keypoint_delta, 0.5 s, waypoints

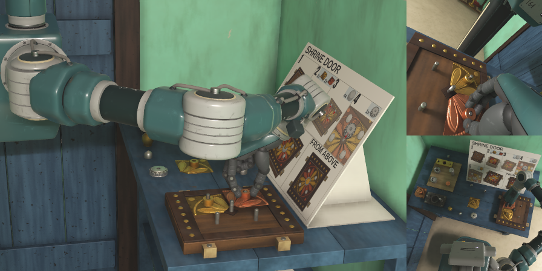R 105 602 1227, 0 100 -1, -99 0 12, 13, tips 15 32 124, 24 61 126, 6 60 125, -10 43 56, -22 42 51. Base. Camera 653, 1 37 93, 100 -3 0

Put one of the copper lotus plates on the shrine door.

R499511499488500503514500500t502517494i498489496m500494498r500500500l501500500 B500500500
